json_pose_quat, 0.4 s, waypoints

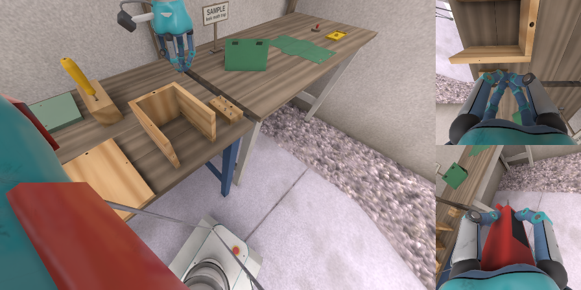R 378 -330 1023, 72 41 -56, -39 -43 -81, 34, tips 0 -24 122, 22 0 122, 0 23 122, -25 0 122. L 393 340 1036, 1 1 -100, -52 86 0, 2, tips 0 6 123, 8 0 123, 0 -9 124, -7 0 122. Base. Head 35 55. Camera 135 41 1226, 47 33 -82, 57 -82 0
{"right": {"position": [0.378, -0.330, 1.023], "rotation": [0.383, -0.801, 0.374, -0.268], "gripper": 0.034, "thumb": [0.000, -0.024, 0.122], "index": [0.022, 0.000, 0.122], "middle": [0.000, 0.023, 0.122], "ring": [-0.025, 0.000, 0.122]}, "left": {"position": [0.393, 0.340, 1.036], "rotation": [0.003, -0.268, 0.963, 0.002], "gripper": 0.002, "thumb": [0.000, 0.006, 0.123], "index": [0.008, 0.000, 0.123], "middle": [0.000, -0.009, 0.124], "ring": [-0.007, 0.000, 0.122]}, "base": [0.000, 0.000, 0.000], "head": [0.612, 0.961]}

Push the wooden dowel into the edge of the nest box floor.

{"right": {"gripper": 0.019, "thumb": [0.000, 0.014, 0.090], "index": [-0.025, 0.000, 0.073], "middle": [0.000, -0.025, 0.073], "ring": [0.025, 0.000, 0.072]}, "left": {"position": [0.341, 0.393, 1.040], "rotation": [-0.001, -0.276, 0.961, 0.005], "gripper": 0.000, "thumb": [0.000, -0.012, 0.111], "index": [-0.019, -0.001, 0.103], "middle": [0.001, 0.021, 0.100], "ring": [0.018, -0.001, 0.103]}}
